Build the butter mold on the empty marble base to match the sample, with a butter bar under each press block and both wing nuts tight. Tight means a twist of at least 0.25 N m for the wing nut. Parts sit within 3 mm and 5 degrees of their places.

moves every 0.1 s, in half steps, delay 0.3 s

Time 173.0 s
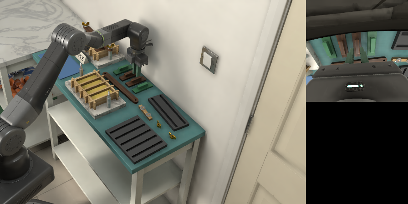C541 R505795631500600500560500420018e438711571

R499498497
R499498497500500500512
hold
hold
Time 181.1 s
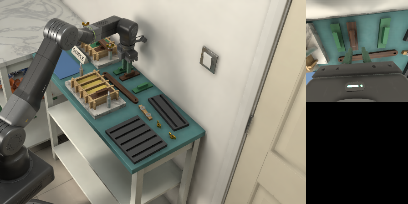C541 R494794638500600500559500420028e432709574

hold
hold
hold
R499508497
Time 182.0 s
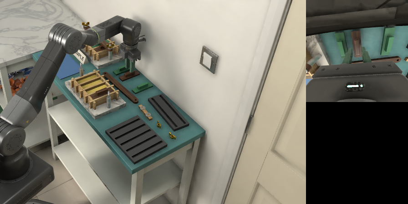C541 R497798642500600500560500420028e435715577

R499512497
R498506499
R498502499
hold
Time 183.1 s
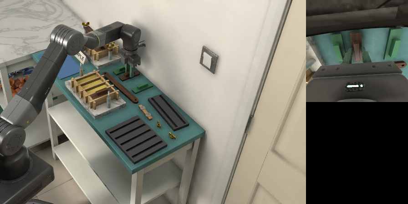C541 R497804641500600500560500420028e435717578

hold
R496488498
R492472494
R479456487
R462448478
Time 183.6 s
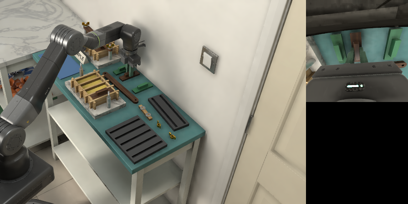C541 R497804641500600500560500420015e435716578

R444444468
R430440460
R421448455
R414462451
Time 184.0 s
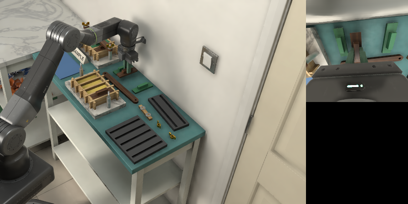C541 R491795638500600500560500420015e429705572

R411478448
R409488447
R413494449
R421496455
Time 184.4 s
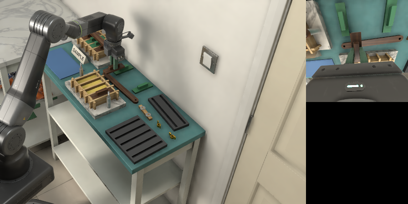C541 R473785628501600500560500420015e416690561

R435500463
R449506470
R465510479
R479508487
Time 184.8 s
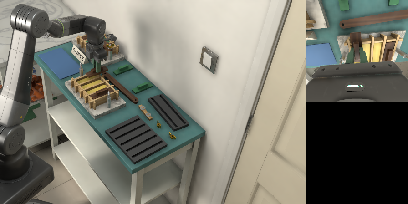C541 R455784618501600500560500420015e406681551

R488504493
hold
hold
hold
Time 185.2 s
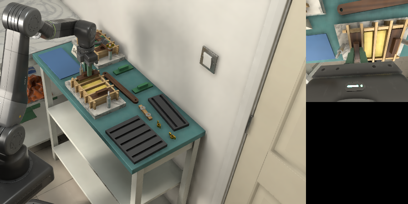C541 R448786615500600500560500420015e404679549

R499510497
R501520498
R501520498
R501514498
R499508497
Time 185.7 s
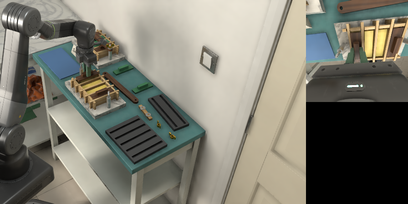C541 R448788615500600500560500420015e404680550

R499504497
hold
hold
R499502497500500500514
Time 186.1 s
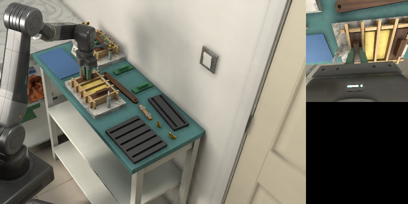C541 R448791615500600500560500420015e405681551

R499502497500500500513
hold
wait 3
R501488498
R501472498
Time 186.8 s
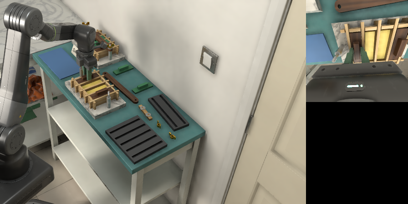C541 R448792614500600500560500420028e405681551

R513462499
R539462501
R566476503
R586496505
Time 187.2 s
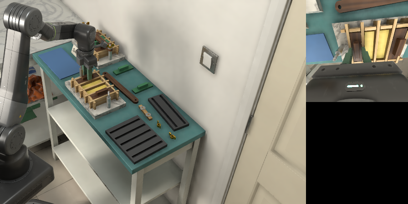C541 R448788614500600500560500420028e405680549

R597512506
R599518506
R597518506
R597520506
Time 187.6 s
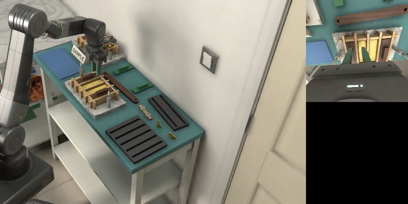C541 R464784616500600500560500420028e413684553

R598520504
R597520506
R593518506
R583518504
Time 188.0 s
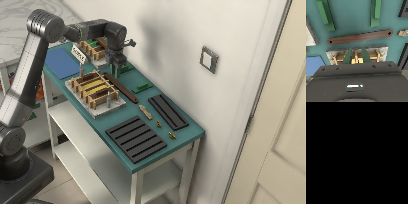C541 R483788617500600500560500420028e423691558

R568514502
R553510502
R538506503
R523504501
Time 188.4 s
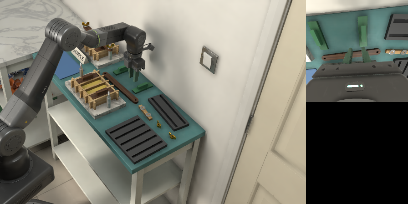C541 R506793618500600500560500420028e439704564

R511502500
hold
R500498500500498500500
hold
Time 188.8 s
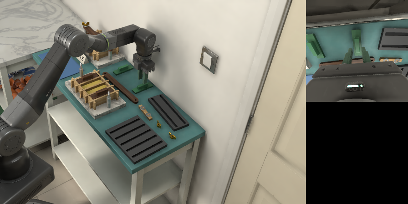C541 R513795619500600500560500420028e443709565

hold
R496510498
R496520500
R497528501
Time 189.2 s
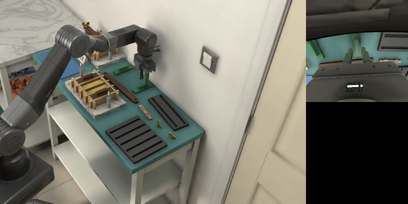C541 R514795619500600500561500421028e443709565

R498528499
R499524497
R499518497
R498512499
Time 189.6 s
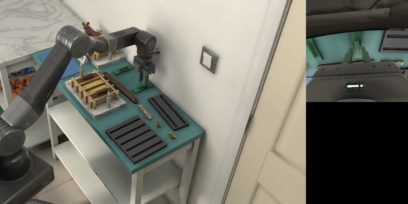C541 R513800619500600500561500421028e444711566

R498506499
hold
hold
R498498499
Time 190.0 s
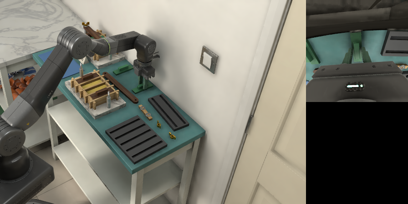C541 R513804619500600500561500421028e444712567

hold
R498498499500500500480
hold
hold
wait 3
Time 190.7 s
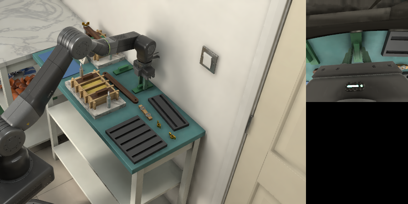C541 R513804619500600500561500421015e444712567

R498496499
R494482498
R487466495
R471456486
R456450480
R441446476
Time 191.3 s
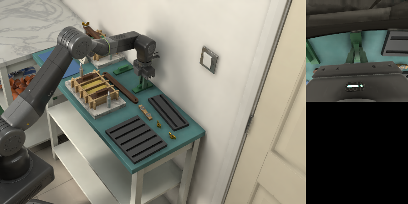C541 R513803619500600500561500421015e444711567

R430446471
R425448467500502500500
R421452467
R419462465
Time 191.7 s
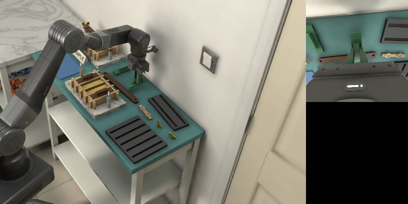C541 R502791615500600500561500421015e433697559

R417472466
R414482462
R414492462
R421502465
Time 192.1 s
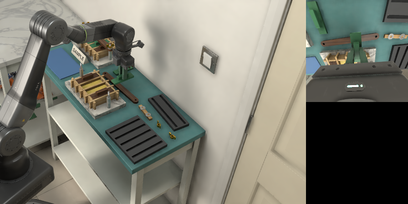C541 R487783608501600500560500420015e423687552

R432510472
R448518479
R466524484
R480520490
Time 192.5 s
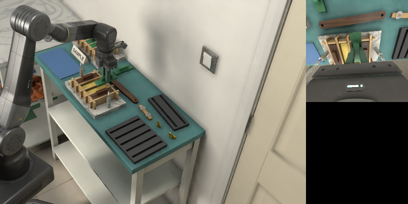C541 R467781600500600500560500420015e410677541

R491512496
R496506498
R499502497
hold
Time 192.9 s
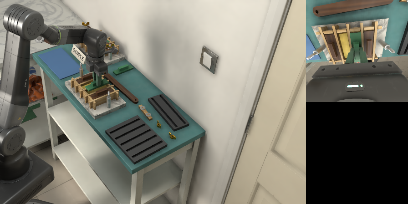C541 R461786597500600500560500420015e408677541

hold
R499508497
R499518497
R501518498
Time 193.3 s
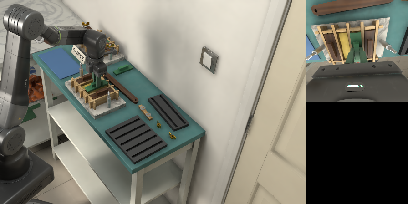C541 R461787597500600500560500420015e408677541

R500512500
R498508499
R498504499
hold
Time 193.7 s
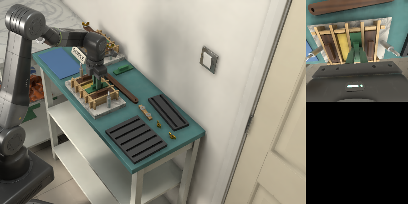C541 R461790597500600500560500420015e409678542

hold
R499500497500500500515
R499500497500500500513
hold
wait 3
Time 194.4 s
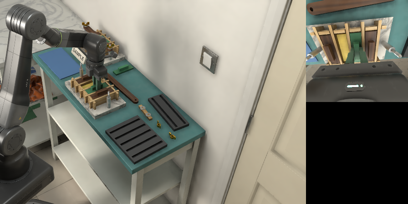C541 R461791597500600500560500420015e410678543

R498490499
R498474499
R504462510
R516460530
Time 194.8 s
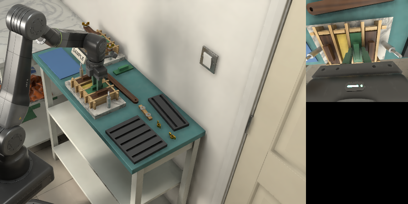C541 R461791597500600500560500420028e409678543

R527476555
R535496573
R540512581500502500500
R541518584
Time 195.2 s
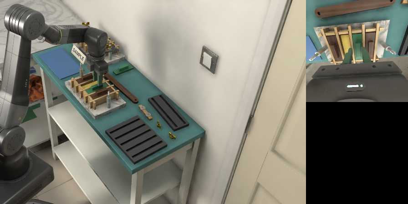C541 R463784602500600500560500420028e410679545

R539520583
R538520581
R540520581
R539520583
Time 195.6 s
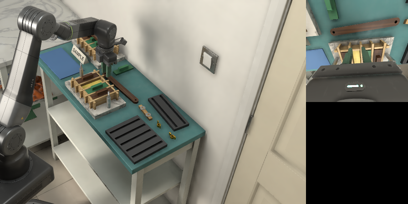C541 R471786618500600499559500420028e416687556

R537520578
R534518570
R528514557503502499500
R522510546
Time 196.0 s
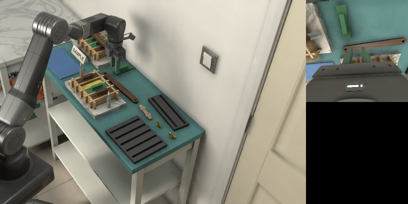C541 R480790636500600499560500420028e424700570

R515506532
R509504519
R505502509
hold
